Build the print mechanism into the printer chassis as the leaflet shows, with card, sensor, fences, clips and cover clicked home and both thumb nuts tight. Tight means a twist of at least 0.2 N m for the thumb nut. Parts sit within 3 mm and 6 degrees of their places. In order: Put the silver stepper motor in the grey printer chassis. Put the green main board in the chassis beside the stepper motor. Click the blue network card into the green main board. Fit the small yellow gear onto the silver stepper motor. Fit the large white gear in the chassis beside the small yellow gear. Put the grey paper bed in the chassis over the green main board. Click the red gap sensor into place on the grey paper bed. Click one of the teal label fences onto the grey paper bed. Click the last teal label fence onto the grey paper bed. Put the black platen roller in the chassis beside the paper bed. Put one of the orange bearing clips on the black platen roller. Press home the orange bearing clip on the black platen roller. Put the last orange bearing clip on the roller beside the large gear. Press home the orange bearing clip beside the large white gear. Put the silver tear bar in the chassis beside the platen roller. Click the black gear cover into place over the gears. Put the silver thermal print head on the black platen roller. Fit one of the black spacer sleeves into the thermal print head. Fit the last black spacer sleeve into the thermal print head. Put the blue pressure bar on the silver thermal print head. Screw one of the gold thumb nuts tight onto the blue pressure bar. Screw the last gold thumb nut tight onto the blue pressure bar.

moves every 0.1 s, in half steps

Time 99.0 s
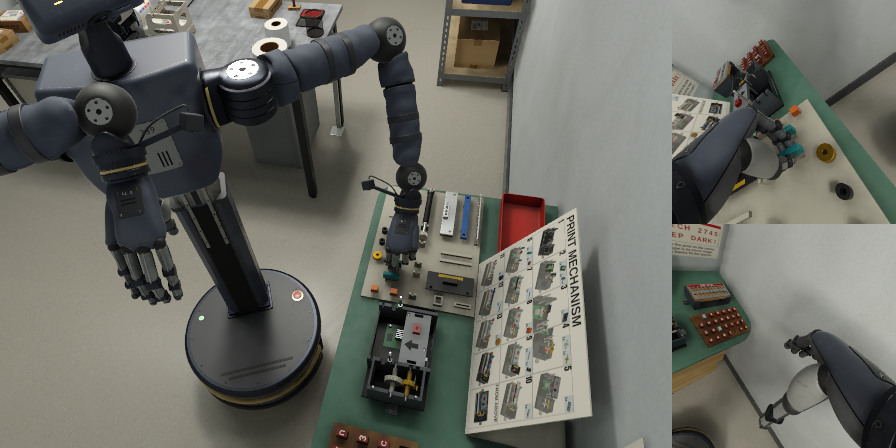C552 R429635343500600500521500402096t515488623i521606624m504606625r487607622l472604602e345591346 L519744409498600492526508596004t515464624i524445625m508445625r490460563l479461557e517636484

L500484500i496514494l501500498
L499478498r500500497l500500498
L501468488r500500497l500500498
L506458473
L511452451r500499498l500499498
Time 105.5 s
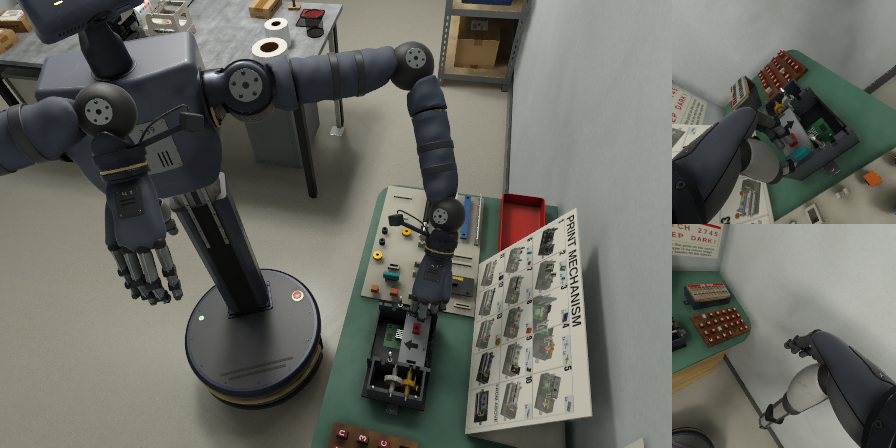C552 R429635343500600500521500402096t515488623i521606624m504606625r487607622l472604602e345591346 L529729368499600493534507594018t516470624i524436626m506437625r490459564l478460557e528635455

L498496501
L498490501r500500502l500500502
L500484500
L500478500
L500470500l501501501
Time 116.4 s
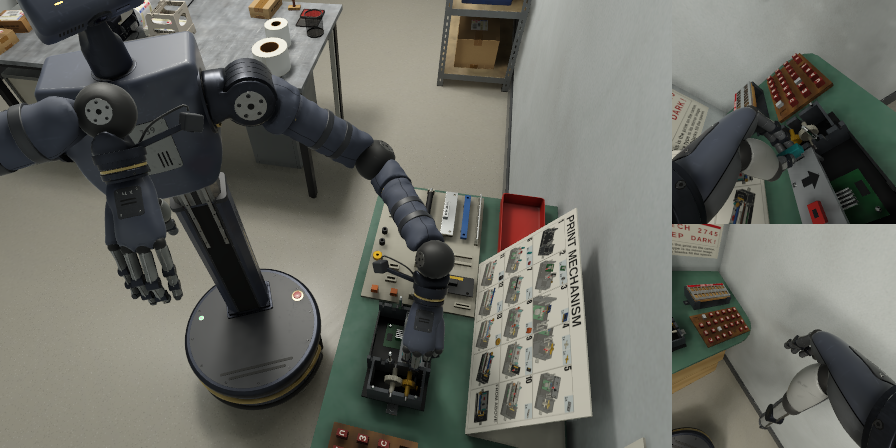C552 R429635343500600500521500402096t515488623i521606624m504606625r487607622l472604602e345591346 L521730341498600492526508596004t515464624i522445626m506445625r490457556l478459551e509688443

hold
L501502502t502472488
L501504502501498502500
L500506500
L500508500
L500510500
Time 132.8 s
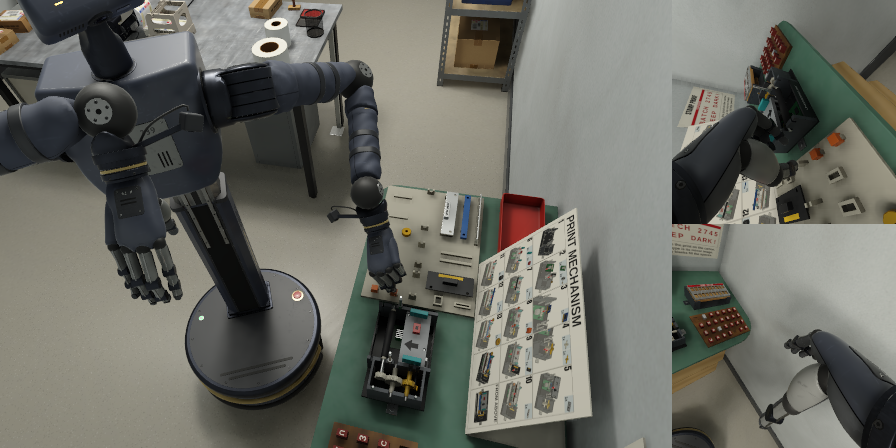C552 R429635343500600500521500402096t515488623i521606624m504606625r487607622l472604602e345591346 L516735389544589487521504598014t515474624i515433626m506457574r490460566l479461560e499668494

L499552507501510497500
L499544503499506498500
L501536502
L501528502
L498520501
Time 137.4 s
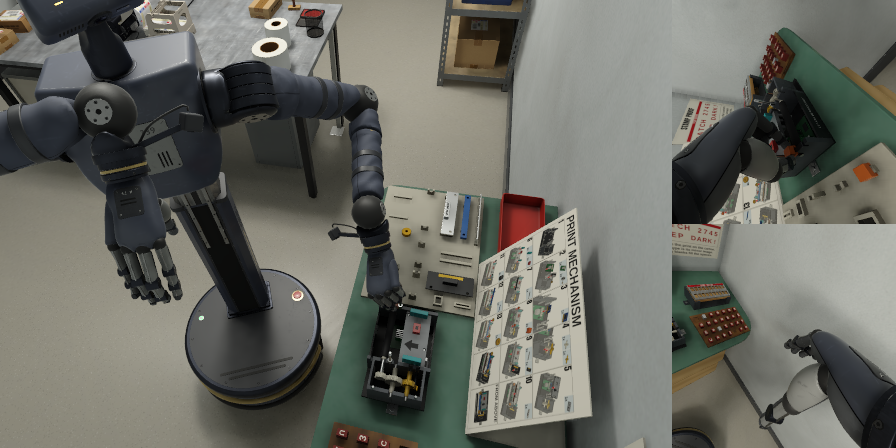C552 R429635343500600500521500402096t515488623i521606624m504606625r487607622l472604602e345591346 L515734375544588484526504597003t515467624i516442626m506455563r490457556l478458551e502678483

L500508500
hold
hold
L500502500500498500500t501493498i501508498
Lt500501500i500501500
Lt500502500i500499500
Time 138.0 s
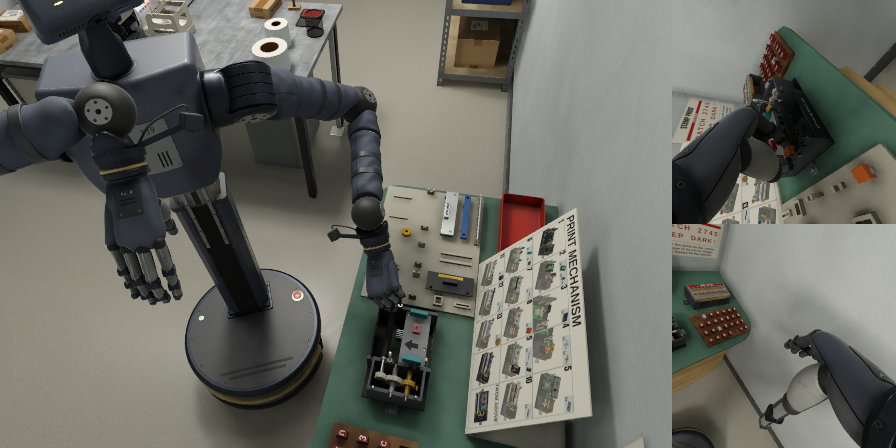C552 R429635343500600500521500402096t515488623i521606624m504606625r487607622l472604602e345591346 L515735375544588485525504597004t515467624i516442626m506455563r490457556l478458551e501679483

L500500500t500503500i500497500
L500496500t500503500i499496500
L500488500500502500500t500504500i499496500
L500478500t500501500i499496499m500500502r500501502l500501501
L501474502501500502500m500503504r500504504l500500503
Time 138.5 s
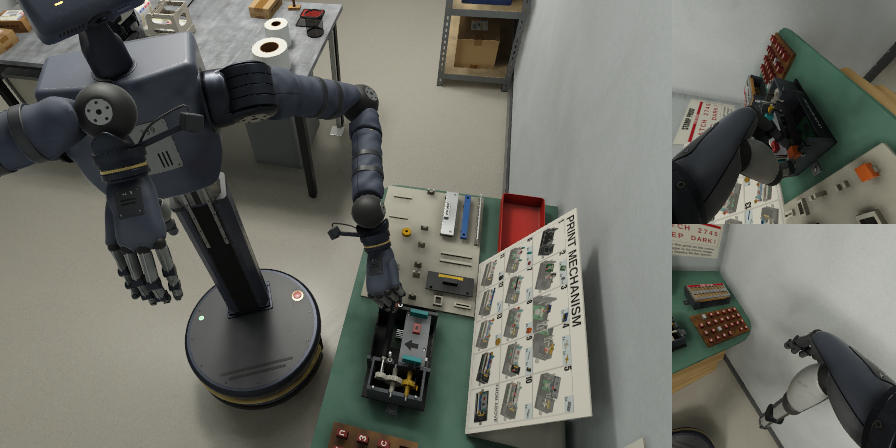C552 R429635343500600500521500402096t515488623i521606624m504606625r487607622l472604602e345591346 L515733375544588484526504597011t515472624i515437626m507455563r490457556l478458551e502677483

L505482511504500514500m500501507r500501505l500501504
L508492518508502527500i500499500m500500504r500501503
L511498519509504531500m500500503r500499505l501502505
L512502517508502527500m500500502e532446494
L507504510505500515500e508486499
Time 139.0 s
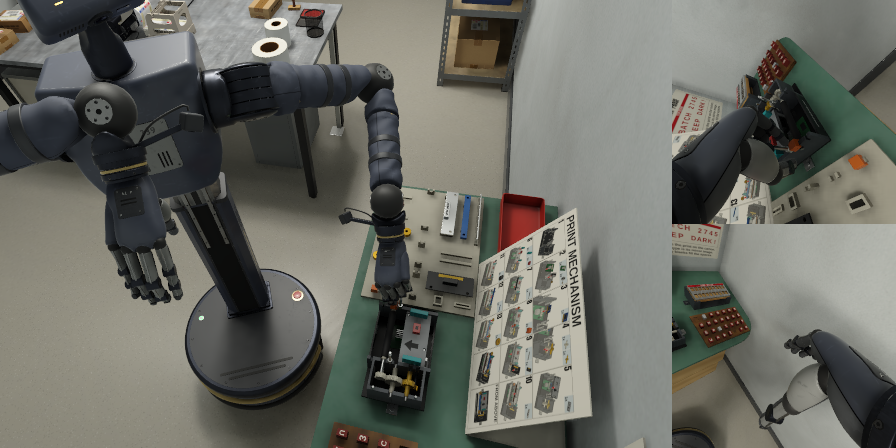C552 R429635343500600500521500402096t515488623i521606624m504606625r487607622l472604602e345591346 L516731379525596489526504596010t515471624i515435625m507457569r490459563l478461558e511663483

L502508504502500505500m500500502r500500502l500500502e496510500
L498518501m500500502e494516496
L497526499m500500502r500501501
L499532503m500500502r500501501
L501540506m499500502
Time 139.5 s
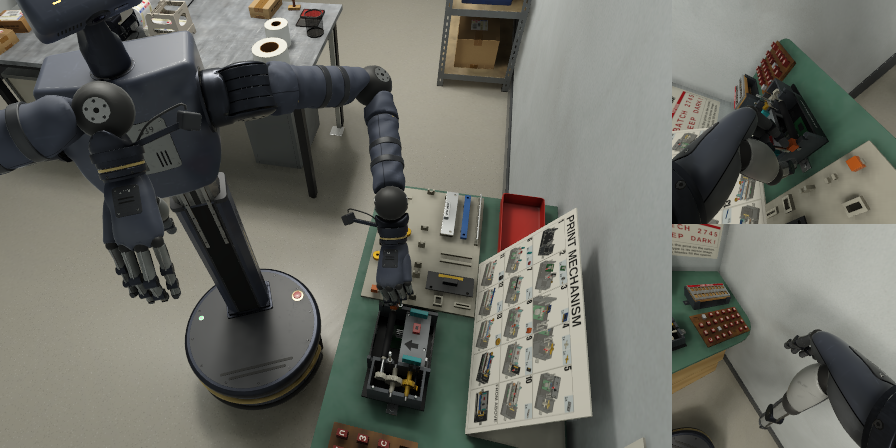C552 R428635344500600500521500402096t515488623i521606624m504606625r487607622l472604602e345591346 L516733378523597488526506596008t515471624i516438624m507457572r490459566l478461560e510665482

L501540508i499496502
Li499494503m500499502
L501524513i499493503m500499501
L501508513i498491503
L501494508
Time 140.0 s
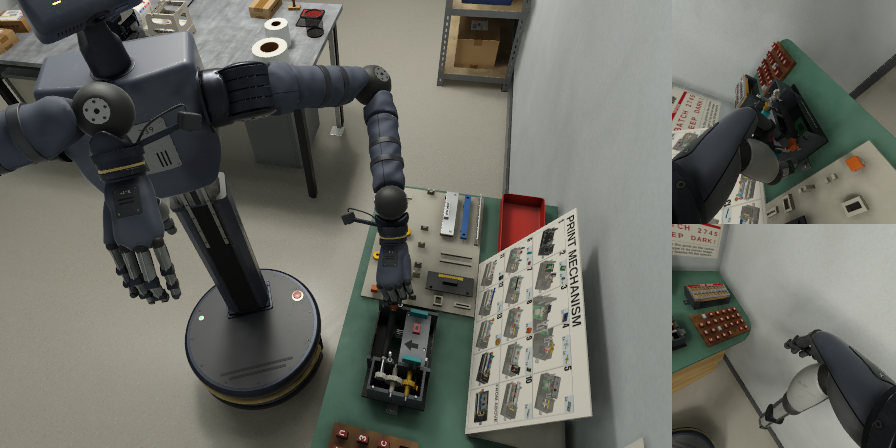C552 R428635344500600500521500402096t515488623i521606624m504606625r487607622l472604602e345591346 L516732379523597488526505596009t515471624i515437625m506457574r490460566l478461560e510665483

L501482502i499494502
L499480498i500497501
Li500502499
Li500504498
Li500503499
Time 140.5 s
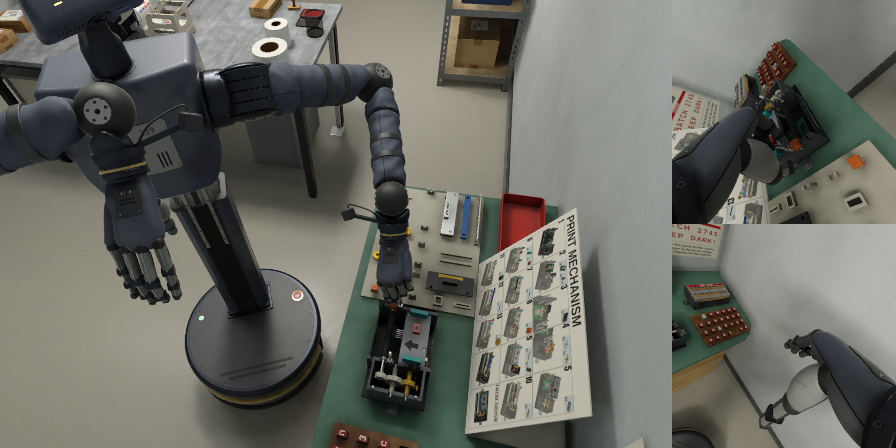C552 R428635343500600500521500402096t515488623i521606624m504606625r487607622l472604602e345591347 L516730379522597490526504596011t515471624i515433626m506456574r490460566l478461560e511664483

hold
hold
L500492500t500503500i500497500
L498482501
L498472501i500498500e493506508
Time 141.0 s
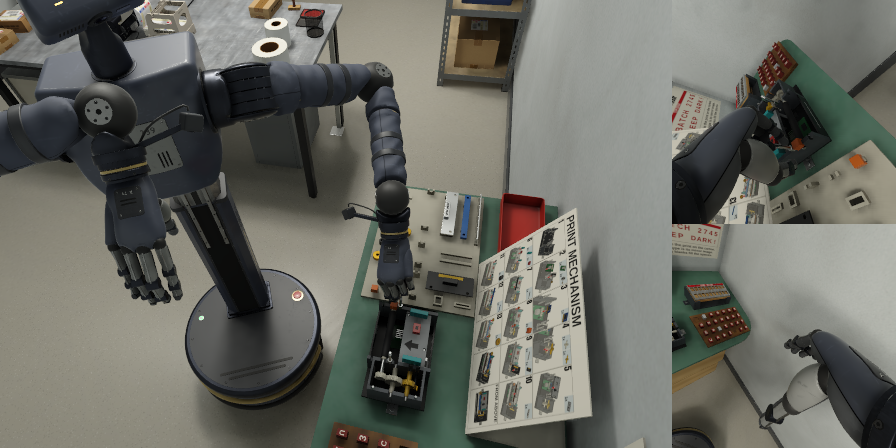C552 R429635343500600500521500402096t515488623i521606624m504606625r487607622l472604602e345591346 L516728379523597490526503596013t515473624i515433626m506456574r490460566l478461560e511663484

L497468503e483518512
L489482514498500495500e471524524
L475508527496500486500
L466536537496498482500
L463554541495498480500
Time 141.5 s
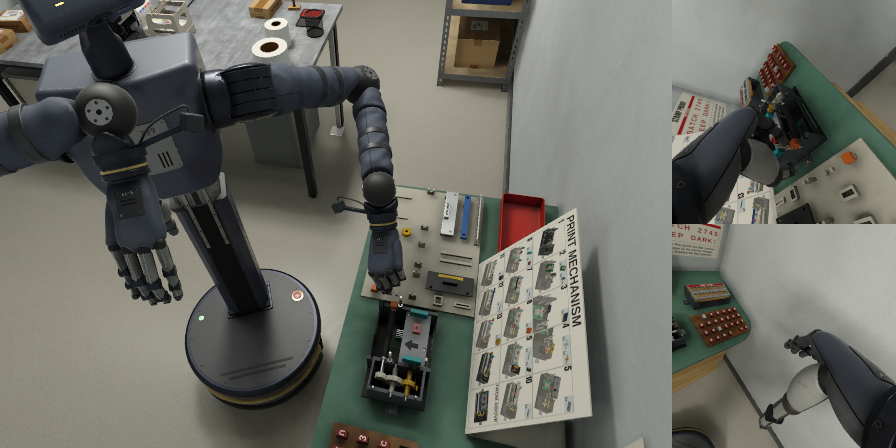C552 R429635343500600500521500402096t515488623i521606624m504606625r487607622l472604602e345591347 L512727384530595489526503597014t515474624i515433626m506456574r490460566l478461560e501670491

L464562538494500481500
L469562534494500483500
L477556526497500488500
L481548517499500492500
L489538509499500494500
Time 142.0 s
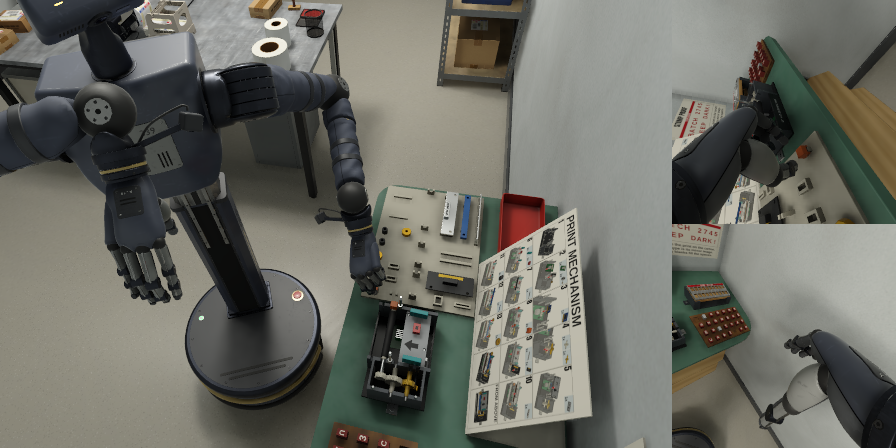C552 R429635343500600500521500402096t515488623i521606624m504606625r487607622l472604602e345591347 L505741392543589485526504596014t515474624i515433626m506456574r490460566l478461560e483680498

L495528504
L499516503
L498506501
hold
hold
L502500499t500495500i500505500
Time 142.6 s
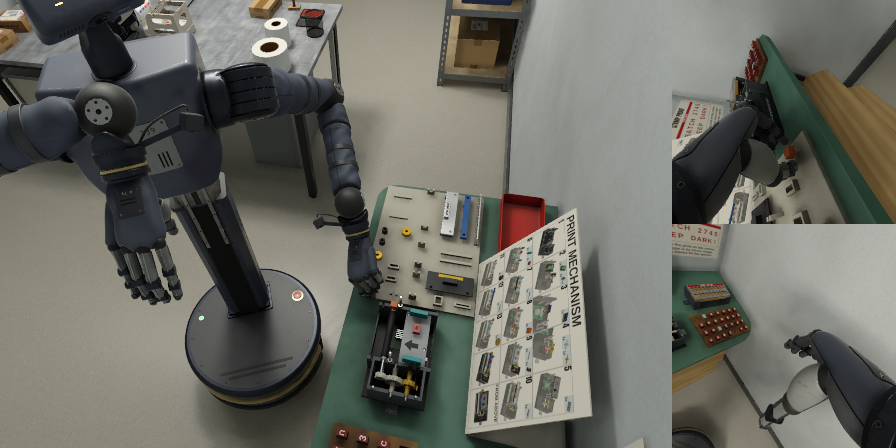C552 R429635343500600500521500402096t515488623i521606624m504606625r487607622l472604602e345591347 L504747393544588485526503596014t515474624i515433626m506456574r490460566l478461560e480682498

L502500499498498501500i500506500
L502500499t500495500i500506500
L501500502500500500500t501496500i501506500
L500500500500502500500t500496500i501506500
L500500500t500496500i501506500
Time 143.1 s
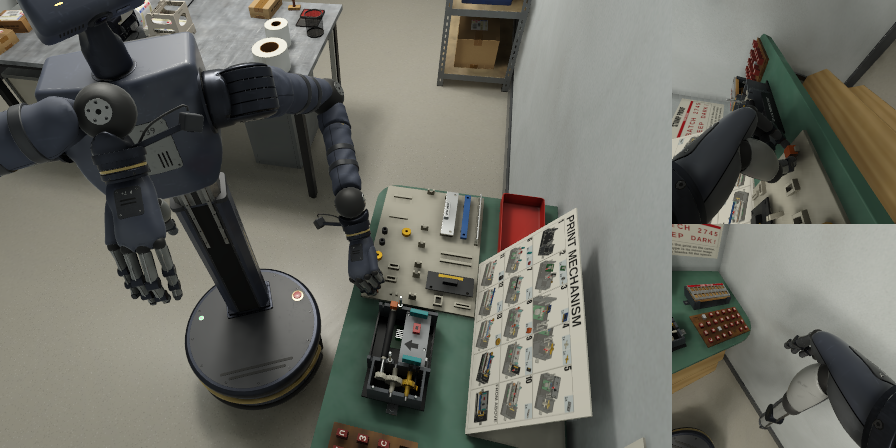C552 R429635343500600500521500402096t515488623i521606624m504606625r487607622l472604602e345591347 L505747393544588485526504597005t515468624i516440626m506457574r490460566l478461560e481682498

Lt500498499i500504498
Lt501492498i501508497m500500498r500500498l501500498
L500496500t501487496i502513495m500500497r500500497
L500490500t502486495i503514495m500500497l501500497
L498484501t502485495i503515495m500500497r500500497
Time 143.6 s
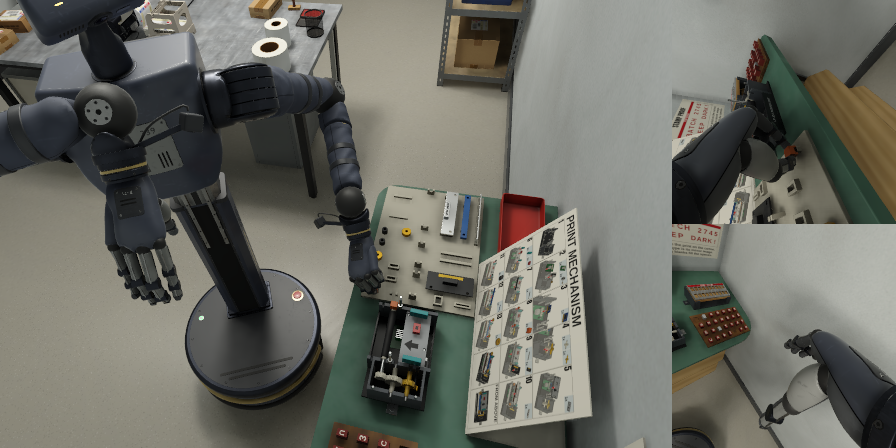C552 R429635343500600500521500402096t515488623i521606624m504606625r487607622l472604602e345591347 L505746393544588484526504596002t515467624i516442625m506456572r490460564l479461558e481681499

L498478501m500500497r500500497l501500498
L500466496m500500497l501500498
L501456487m500500497r500500497l500500498
L501446473
L501436458m500500497r500499497l500500498
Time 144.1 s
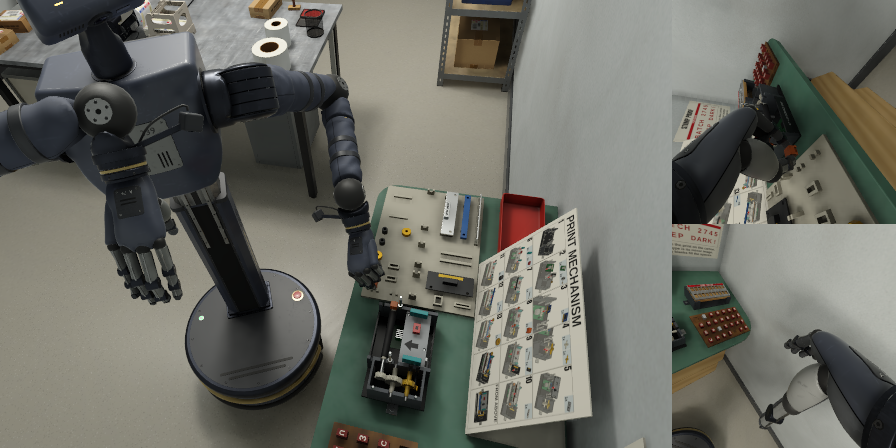C552 R429635343500600500521500402096t515488623i521606624m504606625r487607622l472604602e345591347 L505737391544588484526504596002t515466624i517442626m506456568r490460560l479460555e484679498

L501432443
L501432429m500500497r500499498l500499498
L502436420
L502442416e555524407
L502452411m500499498r499499499l500499499e551522398
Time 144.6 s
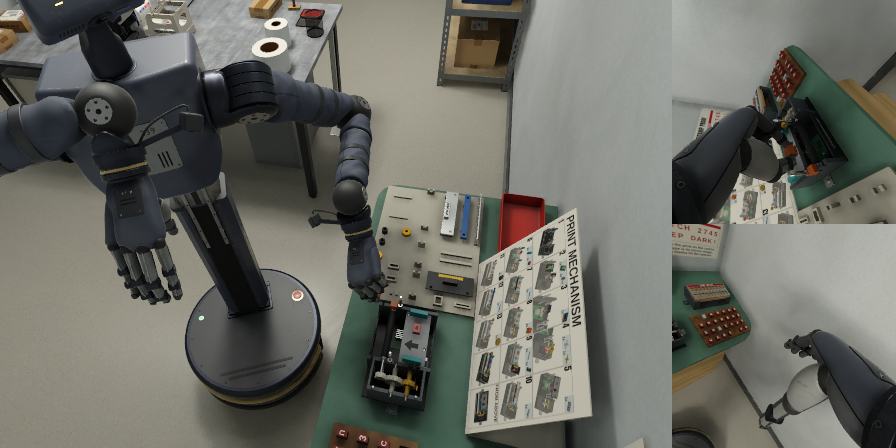C552 R429635343500600500521500402096t515488623i521606624m504606625r487607622l472604602e345591347 L505718370544588484526504596002t515466624i517442626m506456564r490459557l478460552e499685479

L503460409e547516394
L503478404e533516393
L501500405t503486496r500498499l500499499e516520399
L501530425e494526428
L499558450
